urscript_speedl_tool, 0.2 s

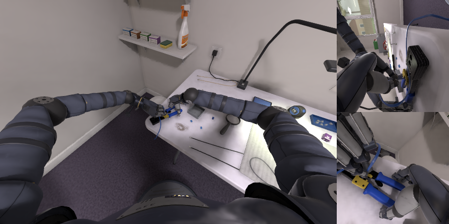R 40 559 465, 0 100 -1, -53 0 85, 85, tips 15 -3 124, 21 96 127, 4 98 125, -12 99 122, -28 96 106. L -28 529 417, 74 56 38, -53 13 84, 0, tips 14 -41 124, 17 -53 125, 7 -46 62, -10 -43 56, -22 -42 51. Base. Head -6 52. Camera 1320, 0 78 62, 100 0 0

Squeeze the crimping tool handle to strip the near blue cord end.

speedl(in_tool([-0.001, 0.011, 0.000, 0.00, 0.00, 0.00]), a=5) # right
rq_move(51) # right
set_thumb([0.000, 0.005, 0.001]) # right
set_index([0.000, 0.000, 0.000]) # right
set_middle([0.000, -0.007, 0.000]) # right
set_ring([0.000, -0.007, 0.000]) # right
set_little([0.001, -0.010, 0.005]) # right
speedl(in_tool([0.000, 0.000, 0.000, 0.00, 0.00, 0.00]), a=5) # left
rq_move(255) # left
set_thumb([0.007, 0.003, 0.000]) # left
set_index([0.000, 0.000, 0.000]) # left
set_middle([0.000, 0.000, 0.000]) # left
set_ring([0.000, 0.000, 0.000]) # left
set_little([0.000, 0.000, 0.000]) # left
set_base([0.000, 0.000, 0.00])
set_head([0.00, 0.00])
